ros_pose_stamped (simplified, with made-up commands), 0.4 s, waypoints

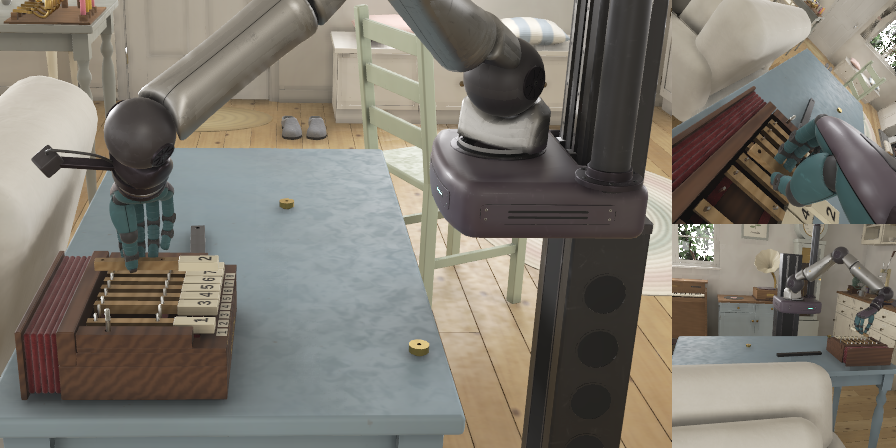R 568 240 925, 1 -7 -100, 18 -98 7, 7, tips 15 35 124, 21 58 125, 4 56 125, -13 54 121, -28 55 109. Base. Camera 371 1419 1431, -5 -93 -36, -100 4 2
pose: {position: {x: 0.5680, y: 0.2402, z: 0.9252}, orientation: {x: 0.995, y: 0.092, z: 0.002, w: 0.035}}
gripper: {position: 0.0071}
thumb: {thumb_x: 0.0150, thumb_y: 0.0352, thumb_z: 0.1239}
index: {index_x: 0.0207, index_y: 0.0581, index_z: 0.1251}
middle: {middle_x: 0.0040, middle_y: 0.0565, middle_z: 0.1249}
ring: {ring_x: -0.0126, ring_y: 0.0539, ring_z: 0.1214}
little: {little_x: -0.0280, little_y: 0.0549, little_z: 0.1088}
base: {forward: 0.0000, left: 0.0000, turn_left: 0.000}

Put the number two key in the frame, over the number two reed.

pose: {position: {x: 0.5706, y: 0.2849, z: 0.8999}, orientation: {x: 0.995, y: 0.091, z: 0.001, w: 0.036}}
gripper: {position: 0.0000}
thumb: {thumb_x: 0.0160, thumb_y: 0.0502, thumb_z: 0.1189}
index: {index_x: 0.0206, index_y: 0.0490, index_z: 0.1223}
middle: {middle_x: 0.0042, middle_y: 0.0528, middle_z: 0.1232}
ring: {ring_x: -0.0118, ring_y: 0.0514, ring_z: 0.1206}
little: {little_x: -0.0279, little_y: 0.0553, little_z: 0.1088}
